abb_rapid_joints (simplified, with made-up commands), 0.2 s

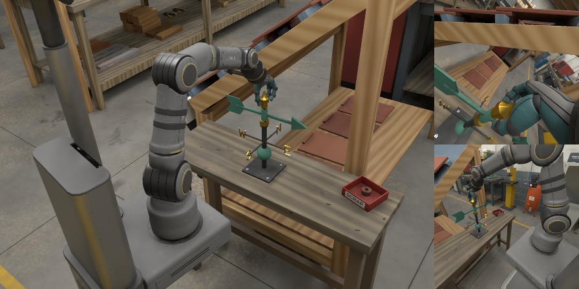R joints -29 15 -15 98 -6 32 17, 546 127 1037, -1 0 -100, 100 5 -1, 38, tips 13 14 104, 18 64 105, 4 65 105. Torso joints 550. Base. Camera -363 -721 1758, 51 63 -58, 74 -67 -6
MoveAbsJ [-29.0,15.3,-15.2,97.9,-6.5,32.0,16.7], v10, fine, tool0;
g_MoveTo 37.8;
Set_thumb [12.5,13.9,104.1];
Set_index [17.9,64.0,105.1];
Set_middle [3.7,64.7,105.2];
Set_torso [549.5];
Set_base [0.0,0.0,0.0];

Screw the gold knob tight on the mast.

MoveAbsJ [-6.5,17.1,2.3,94.8,22.5,35.9,-37.7], v500, fine, tool0;
g_MoveTo 38.1;
Set_thumb [12.4,14.1,104.1];
Set_index [17.8,64.6,105.0];
Set_middle [3.7,64.5,105.3];
Set_base [-0.1,0.0,0.0];
